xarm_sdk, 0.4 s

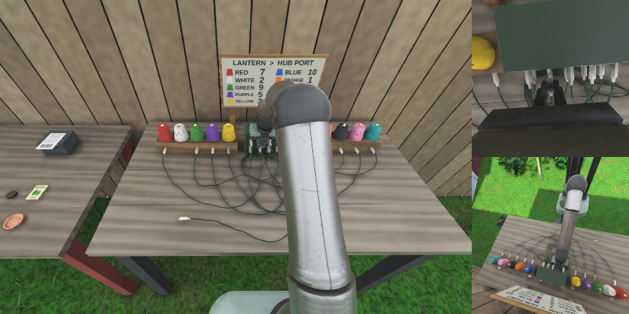R 683 39 94, 26 0 -97, 0 -100 0, 12. Base. Head 0 46. Camera 13 150 704, 70 0 -72, 0 -100 0
arm.set_servo_cartesian([683.3, 38.6, 93.9, -179.8, -14.8, 0.1])
arm.set_gripper_position(91)
base.move(0.0, 0.0, 0.0)
head.move(0.0, 45.8)

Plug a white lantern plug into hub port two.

arm.set_servo_cartesian([695.3, 38.6, 94.0, -179.8, -14.3, 0.2])
arm.set_gripper_position(0)
base.move(0.0, 0.1, 0.0)
